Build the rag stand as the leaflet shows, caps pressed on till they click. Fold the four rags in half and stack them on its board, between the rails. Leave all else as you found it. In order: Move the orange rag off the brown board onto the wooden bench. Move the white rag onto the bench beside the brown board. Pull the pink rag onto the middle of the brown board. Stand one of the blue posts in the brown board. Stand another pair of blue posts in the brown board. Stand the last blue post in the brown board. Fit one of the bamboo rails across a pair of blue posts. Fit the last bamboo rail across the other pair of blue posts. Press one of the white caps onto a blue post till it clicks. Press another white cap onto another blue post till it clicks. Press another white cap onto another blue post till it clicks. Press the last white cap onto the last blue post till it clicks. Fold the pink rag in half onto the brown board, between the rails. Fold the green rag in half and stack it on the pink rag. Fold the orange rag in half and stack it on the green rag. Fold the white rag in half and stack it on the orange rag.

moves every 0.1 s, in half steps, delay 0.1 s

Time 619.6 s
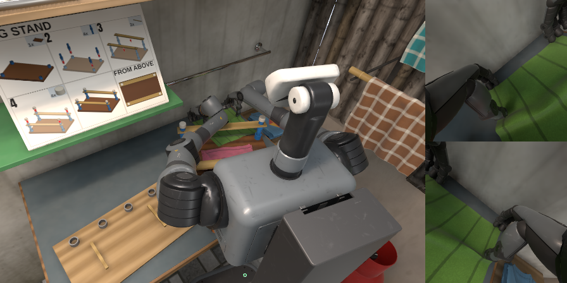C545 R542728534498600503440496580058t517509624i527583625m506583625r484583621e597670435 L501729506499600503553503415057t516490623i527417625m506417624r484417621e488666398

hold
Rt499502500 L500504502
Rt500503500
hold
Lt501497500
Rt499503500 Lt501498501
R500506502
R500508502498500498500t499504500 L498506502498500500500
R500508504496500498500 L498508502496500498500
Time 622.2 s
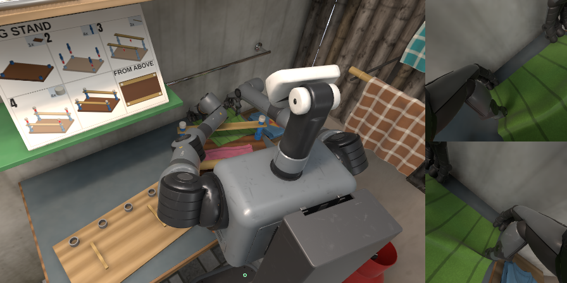C545 R542728534502600499440502580056t517511624i527582625m506583625r484583621e593667437 L501729507501600498553497415055t517489623i527417625m506418625r484417621e492663400

R502514500502500502500 L502512498502500500500
Lm500497501
hold
R500512502498500500500i500501499m500502500
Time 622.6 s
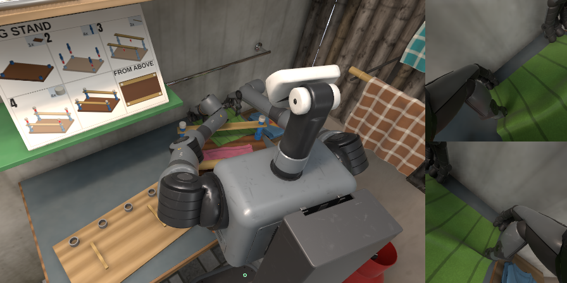C545 R542729534500600501440500580057t517511624i527584625m506583625r484583621e595669436 L501729506500600500553500415055t517489623i527417625m506417625r484417621e491664399

hold
hold
Ri500499500
Rm500502501
Ri500498501
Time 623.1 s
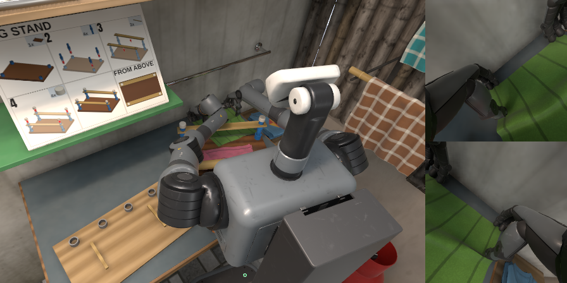C545 R542729534500600500440500580057t517510624i527584624m506583624r484583621e594669436 L501729506500600500553500415055t517489623i527417625m506417624r484417621e491664399

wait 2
R502512500i500499500 L502512500500502500500
L502512500502502500500
L500512500502500500500
Lm500497501
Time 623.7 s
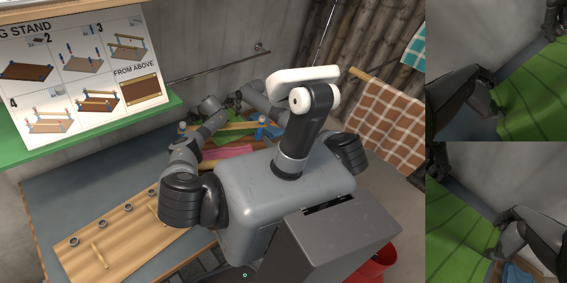C545 R542729534500600501440500580056t517511624i527583625m506583625r484583621e595669436 L501729506499600501552501415055t517489623i527417625m506417625r484417621e490665399

hold
Ri500499500 L500512502
hold
Lt500501501
hold
Rt500505500i500495500m500496500r500495500 Lt500495500i500505500m500505500r500505500
Rm500495500 Lt500496500
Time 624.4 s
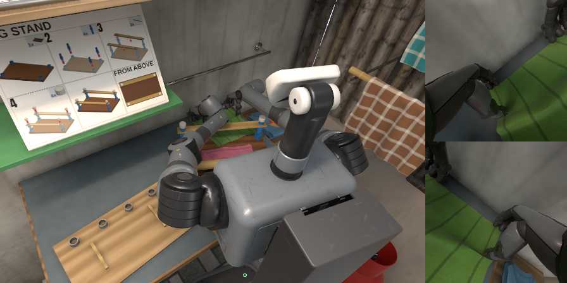C545 R542729534500600501440500580056t517511624i527583625m506583625r484583621e595669436 L501729506499600501553502415055t517489624i527417625m506416625r484417621e490665398

Ri500495500r500495500 L500510502i500505500m500506500r500505500
Ri500495500m500495500r500494500 Li500505500r500505500
Ri500495500m500495500 Lt500495500i500505500m500506500r500505500
R502514500t500501500i499495500m500495500r501494499 Li499506500m500506499r500505500
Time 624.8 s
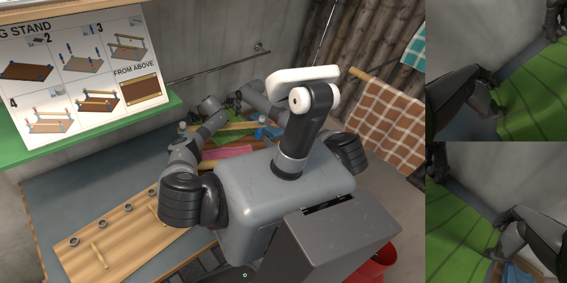C545 R542729534500600501440500580052t516511624i526578625m506581625r485575621e595669436 L501729506499600502553502415050t517489624i526424625m506419625r485424621e490665398

Ri499494500m500495500r501494499 Li499506500m500501499r500505500
R502512500i499494500m500495500r500495500 Li499506500r500505500
Ri499493500m500495500r500496500 Lt500495500i499506500m500498500r500505500
Ri499492499m500495500r500496500 L500510502t500494500i499506500r500505500
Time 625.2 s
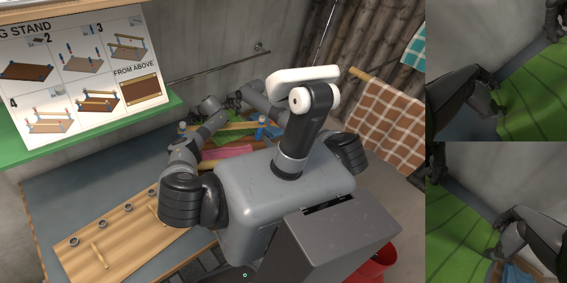C545 R542729534500600501440499580050t516510624i526575625m506578625r485569621e594669436 L501729506499600501553501415046t517488624i526431625m506421624r485430621e489665398

R504514498t501501500i500497499m500494500r500495500 Lt500498499i499507499r500505500
R504514498m500494500r500495500 Li500504499r500502500
Rt501502500i500498500m500499500r500501500 Lt501486498i499510497m500504499
Rt501514499i499493499m500496499 Lt502475496i499516495m500507498
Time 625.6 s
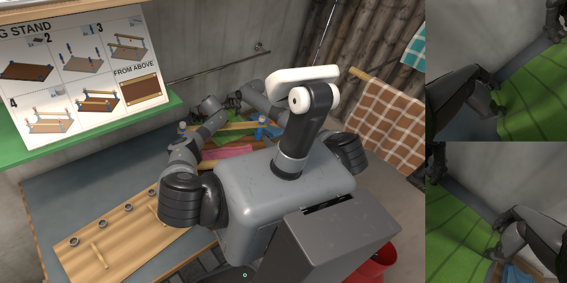C545 R542729535500600501440499580047t516510624i526572625m506575625r486563621e595669436 L501729506499600502553502415045t516488623i525433625m506421625r486435621e489665398

Rt502526496i499486497m500492498 Lt503467493i498519494m500509498
Rt503533493i499482495m500489497 Lt503471493i499513496m500508499r500502500
Rt503530492i499485495m500489497r500497500 Lt502483494i499509497m500508499r500505500
R500510502t502520494i499489497m500490498r501494500 L502508502t501489496i499510497m500508499r501506500
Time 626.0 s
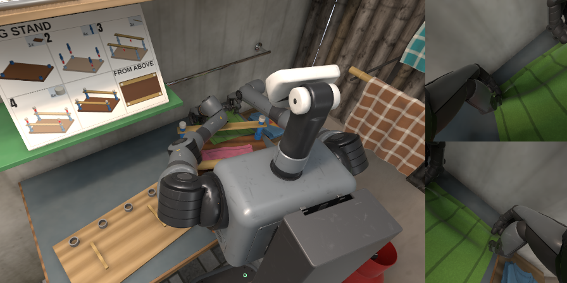C545 R542729534500600500440500580010t518536620i524556621m506568623r486566621e595669436 L501729506499600502553502415005t518461619i524448621m506430623r486436621e490666398

Ri499492498m500491499r501493500 Lt501487495i499512496m500507499r501506500
R502508498t501510497i499491498m500492500r501494500 Lt502486495i499512496m500506499r500505500
R502510500t501512496i499489497m500494500r501494500 Lt502487495i499513495m500505499r500505500
Rt501513495i499488496m500495499r500495500 L500510500t502488496i499515495m500505500r500505500
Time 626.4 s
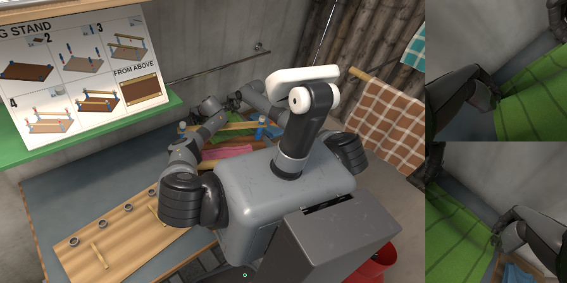C545 R542729534500600501440500580000t518540619i524554622m506558622r486558621e594669436 L501729506499600502553502415000t517457618i524450622m506439621r487443621e490666398

R502512500t501515494i499486496m500494499r500495500 Lt502487495
Rt502516494m500494499r500496500 Lt503486495i499516494m500504500r500504500
R502514500t502517493i499485495m500494499r500496500 Lt504485494i499517493m500504500r500504500
Rt502519492i499484494m500494498r500496500 Lt504484493i499518492m500504499
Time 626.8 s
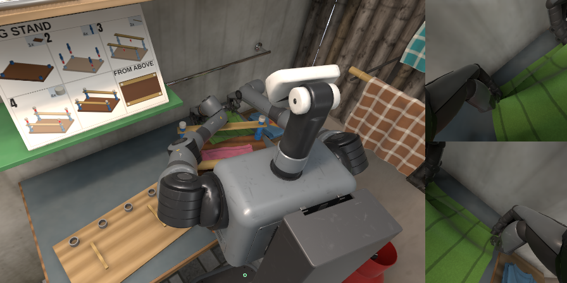C545 R542729534500600501440499580000t518539620i524552623m506554622r487552621e594669436 L501729506499600502553502415000t515457619i524451624m506443622r487448621e490666398

Rt502520492 Lt505483493m500504499r500503500
Rt503521491i499484493m500495498r500497500 Lt505482493m500504499
Rt503522491i499484493m500495499 Lt506481492r500502500
Ri499483493 Lm500503499
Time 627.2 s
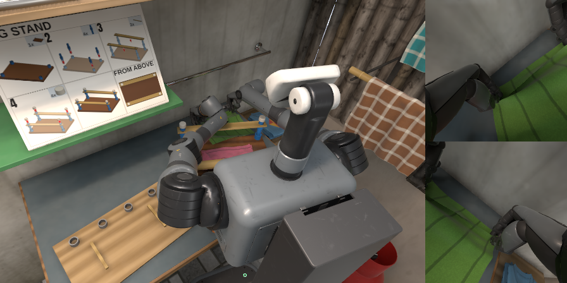C545 R542729534500600501440499580000t517539621i524551624m506551622r487549621e594669436 L501729506499600502553502415000t514457620i523453624m506446622r487452621e490666398

Rm500494498 Lt506481492m500503499
Rt503523490i499482493
Rt503524489m500494497
Rt504525489i499482492 Lm500503499
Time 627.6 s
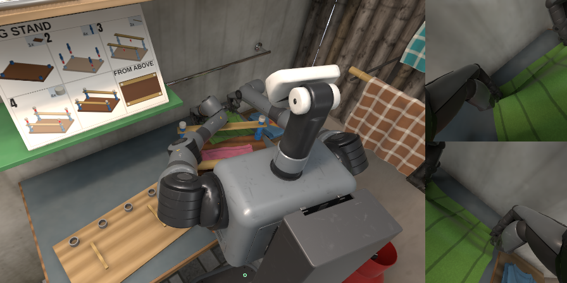C545 R542729534500600501440499580000t516538622i524549624m506550623r487548621e594669436 L501729506499600502553502415000t513456620i523453624m506447622r487453621e490666398

Rt505526489m500493498 Lt506481491
Rt505526489i499482492
hold
Rt505526489m500492497
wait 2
R504508498t506527488 L500502500
